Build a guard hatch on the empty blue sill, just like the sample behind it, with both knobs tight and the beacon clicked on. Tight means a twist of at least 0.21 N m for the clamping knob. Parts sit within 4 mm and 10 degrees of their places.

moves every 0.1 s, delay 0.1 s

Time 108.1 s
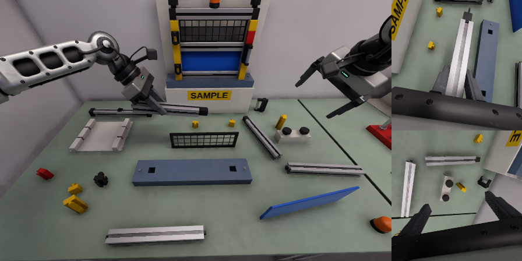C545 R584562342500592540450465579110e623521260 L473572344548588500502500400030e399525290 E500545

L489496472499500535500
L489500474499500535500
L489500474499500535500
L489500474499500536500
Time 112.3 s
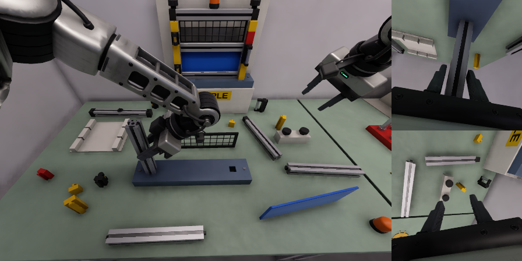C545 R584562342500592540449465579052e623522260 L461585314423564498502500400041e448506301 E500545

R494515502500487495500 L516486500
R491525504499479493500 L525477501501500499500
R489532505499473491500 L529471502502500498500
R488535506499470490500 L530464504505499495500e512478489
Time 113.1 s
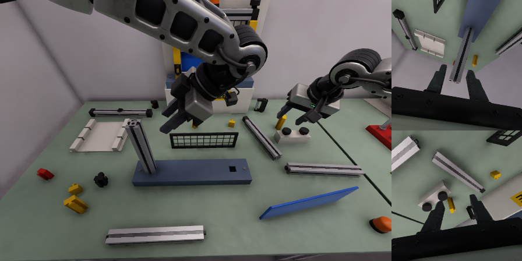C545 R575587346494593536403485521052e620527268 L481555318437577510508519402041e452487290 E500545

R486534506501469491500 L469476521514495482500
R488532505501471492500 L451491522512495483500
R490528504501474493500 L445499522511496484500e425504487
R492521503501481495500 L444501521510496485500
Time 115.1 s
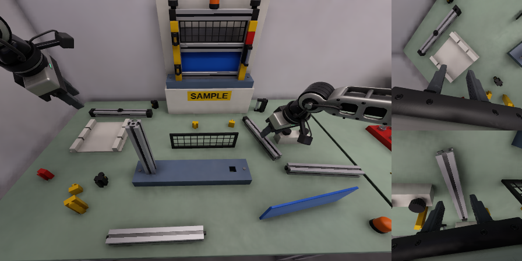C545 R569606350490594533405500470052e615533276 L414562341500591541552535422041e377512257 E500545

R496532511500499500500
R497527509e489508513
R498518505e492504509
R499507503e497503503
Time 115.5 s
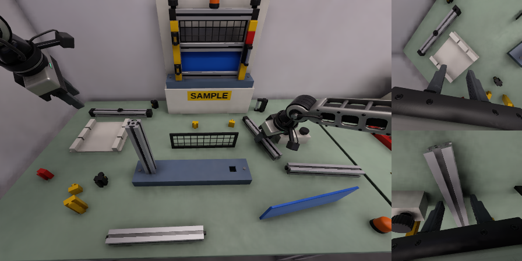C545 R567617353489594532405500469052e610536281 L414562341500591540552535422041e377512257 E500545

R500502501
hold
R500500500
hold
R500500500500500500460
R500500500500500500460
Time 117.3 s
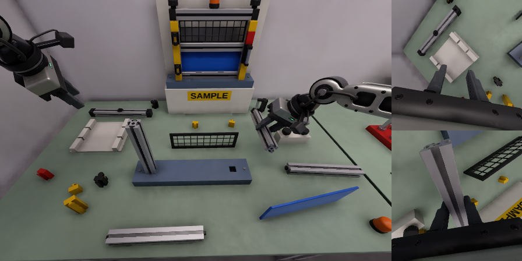C545 R556593343456586524416451522030e619532270 L414562341500591540552535422041e377512257 E500545

R482469483482520523500
R482469483480519523500e506496490
R482470483479518522500e505496491
R482472482477517521500e505498492
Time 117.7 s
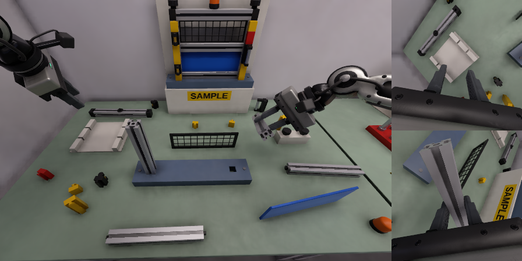C545 R548580335434573516448440560030e621532265 L414562341500591540552535422041e377512257 E500545

R481475481476515520500
R479481479475514519500
R477487477473513519500
R477494475472511519500
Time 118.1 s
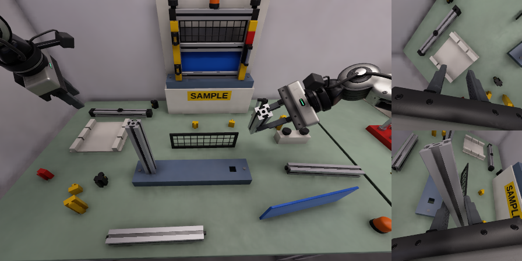C545 R539572326418556507479459589030e623532262 L414562341500591540552534422041e377512257 E500545

R477498475472510517500
R478500476473508515500
R481500480477505512500
R488500488486503507500
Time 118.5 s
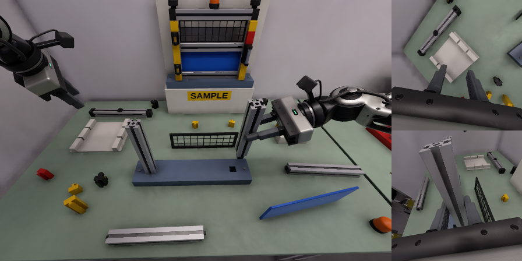C545 R530571317408539500496491600030e623535261 L414562341500591540552535422041e377512257 E500545

R495500494494501503500
hold
hold
hold
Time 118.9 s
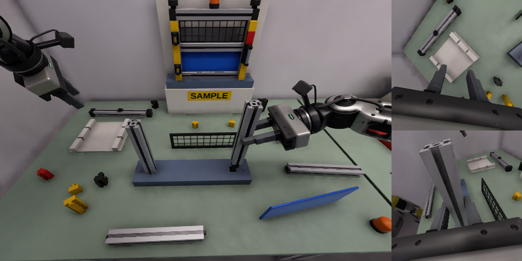C545 R528572315406535498498500600030e623536261 L414562341500591540552535422041e377512257 E500545

R499506501501500501500
R499512501500500502500
R500512500e498501504
R500508500e499500502
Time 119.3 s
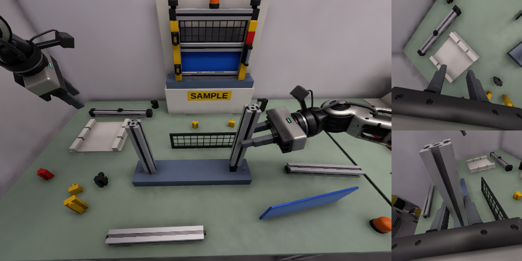C545 R528576315406534498498500600030e623537262 L414562341500591540552535422041e377512257 E500545

R500507500e500502500
R500508499e499504501
Re500501500
hold
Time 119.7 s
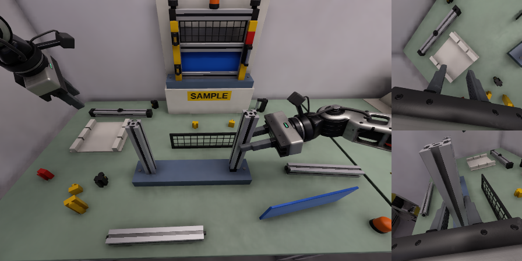C545 R528579315406534498498500600030e622539262 L414562341500591540552535422041e377512257 E500545

R500499500
hold
R500500500
R500505500
R500510500
R500511500501500501500
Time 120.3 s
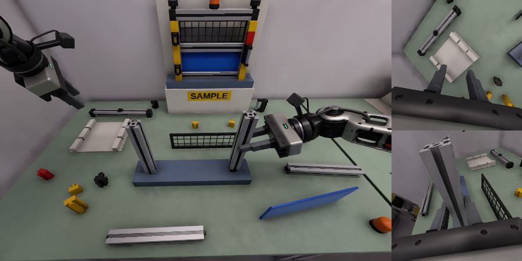C545 R528580315406534498498500600030e622539262 L414562341500591540552535422041e377512257 E500545

R500509500
R500507500
R500506500
hold
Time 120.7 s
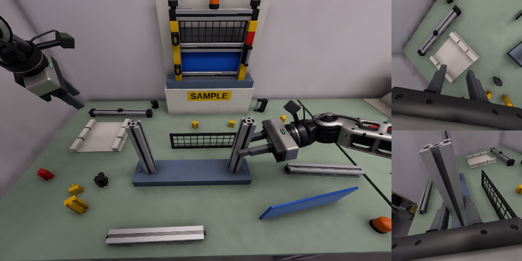C545 R528584315406534498498500600030e622541263 L414562341500591540552535422041e377512257 E500545

hold
hold
R499502500500500500511 L500500500500500500507
hold
hold
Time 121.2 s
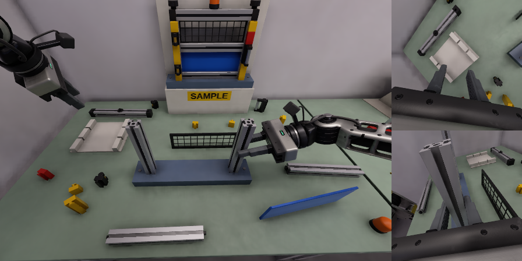C545 R528585315406534498498500600041e621541263 L414562341500591540552535422048e377512257 E500545

hold
R506497500 L500504495498496498500
R517492501 L499510487494488493500
R527488502502500499500 L499516478490480489500
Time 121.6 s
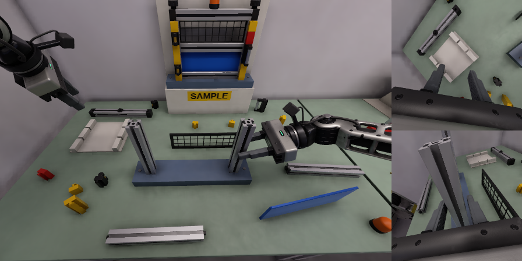C545 R530584315406533498498500600041e623540261 L414563339500592538557531424048e376513256 E500545

R532487504504501496500 L499520473488475487500
R534488509508501490500 L498522470486473487500
R533488515514502482500 L498523469485472487500e493517489
R532488519519502476500 L498523469485471489500
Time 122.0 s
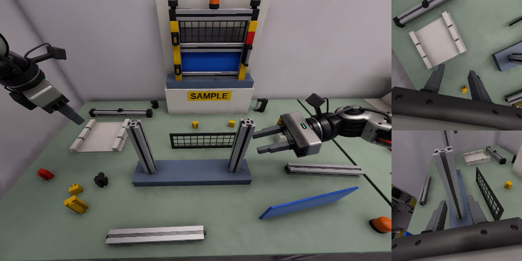C545 R542579317408540501499493600041e625537256 L413570329506597524582509443048e374516253 E500545

R532488520520501473500 L498522470484471491500
R532487521518499472500 L499521470483471493500
R533487521516499471500 L499521470482471494500
R533486521515498470500 L498522469482471495500
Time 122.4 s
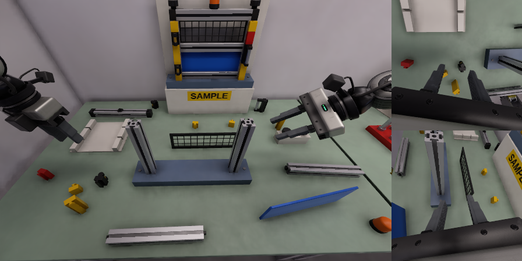C545 R556574326430569518492467594041e627531252 L413580316514599505598487484048e372522249 E500545

R534486520514496470500e497488507 L498521469481471497500
R535485520512495469500e497487509 L498521470481472499500
R535485520511495468500e495488513 L498521470481472501500
R532486519509495470500 L498519472481474501500e497510494
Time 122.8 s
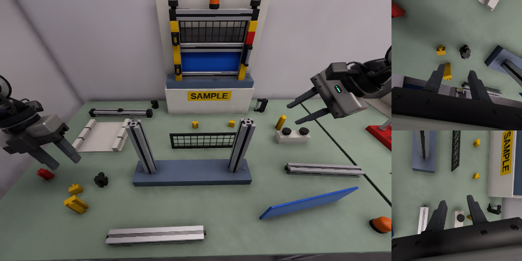C545 R573567336469589534466457584041e625526256 L412591301521596483592486536048e371527245 E500545

R528487516506496474500 L499516475483477502500
R521490511503497480500 L499512482487483502500
R511494506502498489500 L500506490493492502500
R504499502 L500502496498497501500
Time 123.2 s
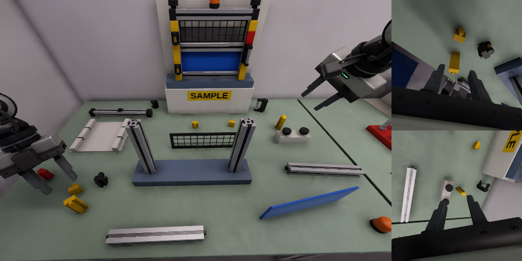C545 R583561342498592540448465578041e623523260 L412597292526591470577499564048e370529244 E500545

R501501500500500499500
hold
hold
hold
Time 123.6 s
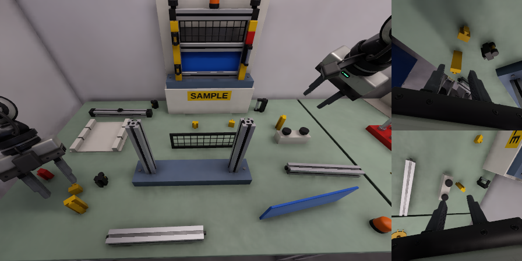C545 R584561342500591541447465578041e623523260 L412597291526591469576500565048e370529243 E500545

L503512496500501500500
L506524492
L507528491
L507524492
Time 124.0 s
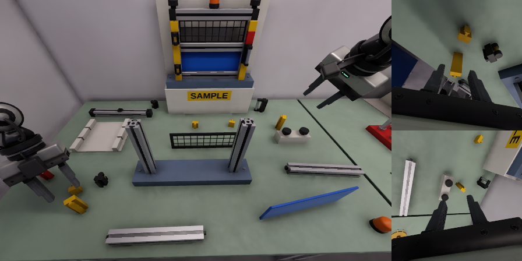C545 R584561342500591541447465578041e623523260 L413602289526591469576500564048e370530244 E500545

L505516495
L503508497
hold
hold
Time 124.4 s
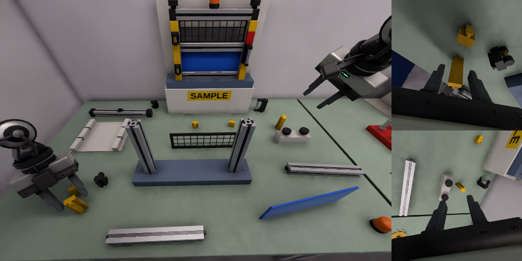C545 R584561342500591541447465578041e623523260 L415609287526591469577500564048e371531245 E500545

hold
L500500501500500500460
L500500501500500500460
L500500500500500500467
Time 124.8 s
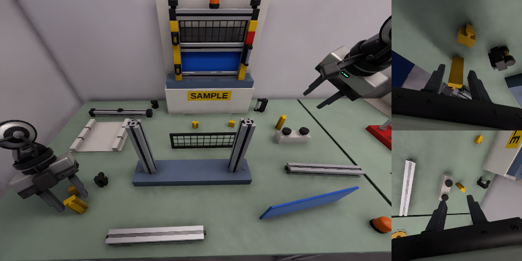C545 R584561342500591541447465578041e623523260 L415609287526591469577500564026e371531245 E500545

hold
L500493500500501500500
L501480500
L508470501504508498500
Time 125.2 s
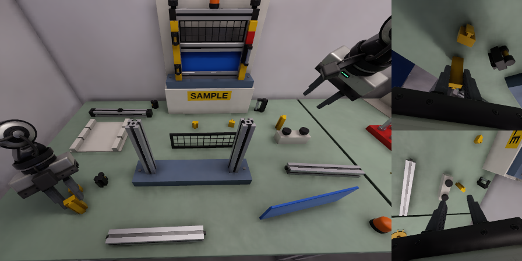C545 R584561342500591541447465578041e623523260 L415607287526591469577500564025e370530244 E500545

L520469503509520495500
L528470505513528494500
L532471506514531494500
L532472506514531494500
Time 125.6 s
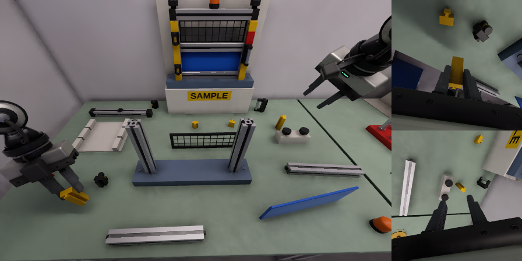C545 R584561342500591541447465578041e623523260 L424594289523594475592487536025e371528245 E500545

L532472506513532494500
L532472506513532495500
L533472506514532497500
L533471506514532497500
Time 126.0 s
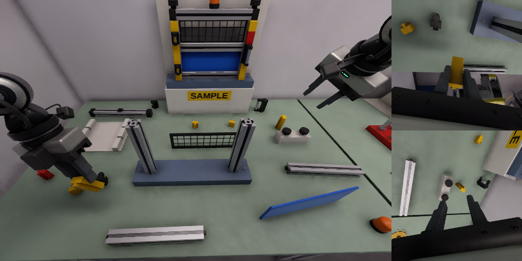C545 R584561342500591541447465578041e623523260 L438582292520597484596478486025e373523254 E500545

L532471506513533498500
L532472506512533499500
L532472506512533500500
L532472506512533501500e521476526
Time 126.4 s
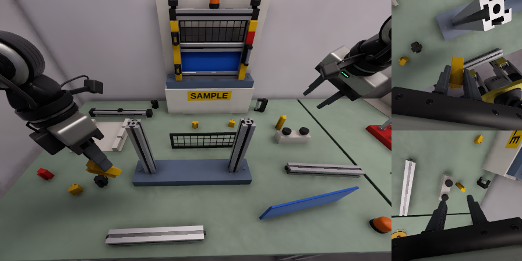C545 R584561342500591541447465578041e623523260 L452569294516598495576484438025e380515266 E500545

L532471506512532501500e523475524
L532471506511532502500e526476524
L532472506511533503500e528478523
L532472506511533504500e530478521
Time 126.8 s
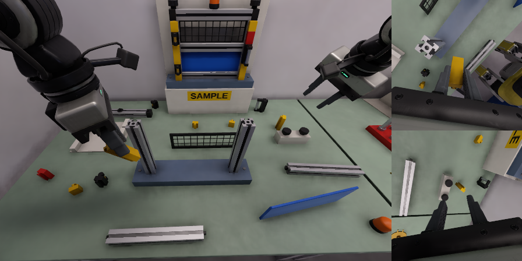C545 R584562342500591541447465578041e623523260 L464558297514599504543497410025e388507274 E500545

L532472506511533505500e532479519
L533474506510533506500e535480518
L535478507510533507500
L537484507510533508500
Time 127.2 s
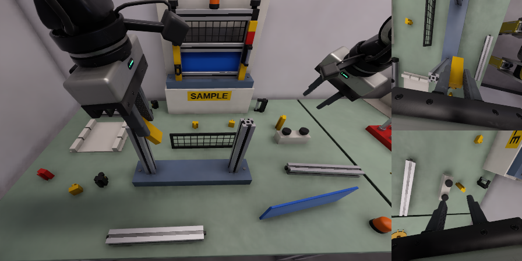C545 R584562342500591541447465578041e623523260 L480545300509598515487516402025e406496285 E500545

L539491507509533509500
L540497507509533509500
L542500508509533510500
L542502507508532511500e547494510
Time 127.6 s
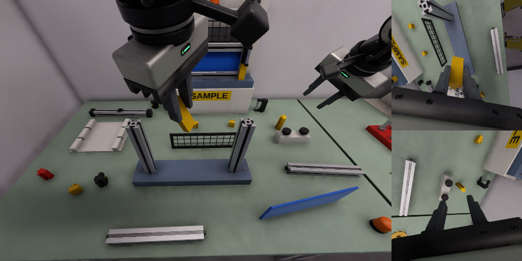C545 R584562342500591541447465578041e623523260 L497542303506597524440523423025e425493292 E500545

L543502507508532512500e547495506
L543502508508532512500e546497504
L542502508507532513500
L539502507507530513500
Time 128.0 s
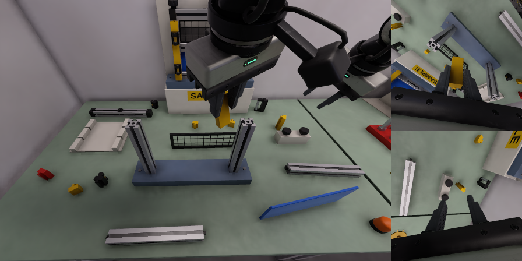C545 R584562342500591541447465578041e623523260 L516543306502594534408515463025e446491294 E500545

R500500500 L535502506506526512500
L526501505504519509500
L513500503502510505500
L504500501
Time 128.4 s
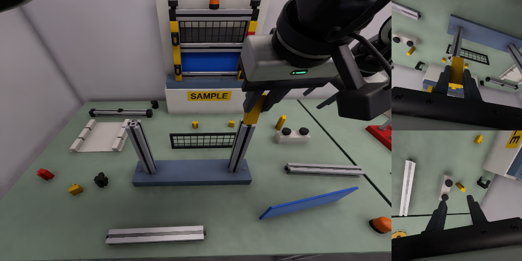C545 R584562342500591541447465578041e623523260 L529544308499592540400501495025e457492293 E500545

L501500500501501500500
L500500500
hold
hold
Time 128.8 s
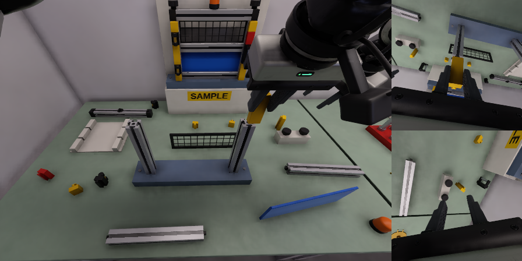C545 R584562342500591541447465578041e623523260 L530544308499591541400500499025e459492293 E500545

hold
L500506499
L500512499499500500500
L501513499
L501510500
